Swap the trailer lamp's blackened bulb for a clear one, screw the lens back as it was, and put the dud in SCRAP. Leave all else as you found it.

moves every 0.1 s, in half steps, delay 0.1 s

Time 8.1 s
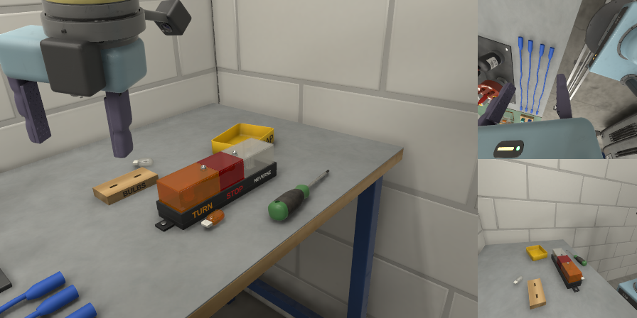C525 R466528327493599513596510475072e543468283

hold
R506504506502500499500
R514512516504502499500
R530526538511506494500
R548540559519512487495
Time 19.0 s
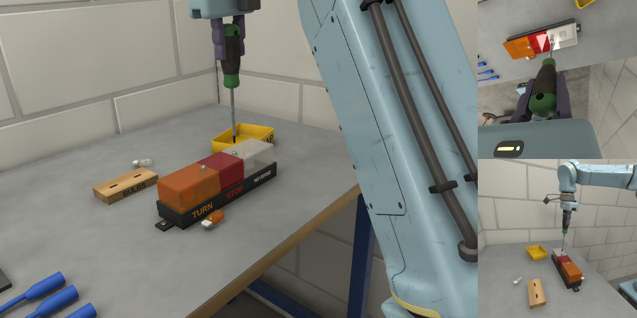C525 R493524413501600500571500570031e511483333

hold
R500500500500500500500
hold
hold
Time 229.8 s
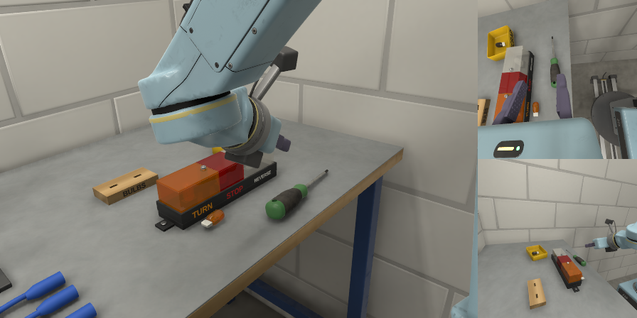C525 R508549374550554568580500441050e528469296

hold
hold
hold
hold
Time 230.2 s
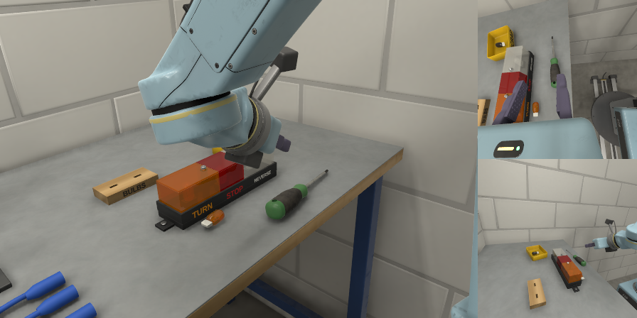C525 R508549374550554568580500441050e528469296

hold
hold
hold
hold
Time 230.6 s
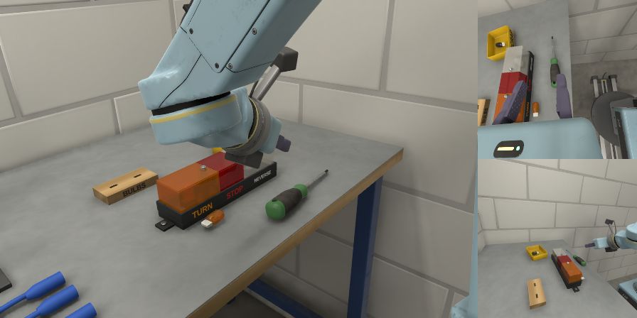C525 R508549374550554568580500441050e528469296

done
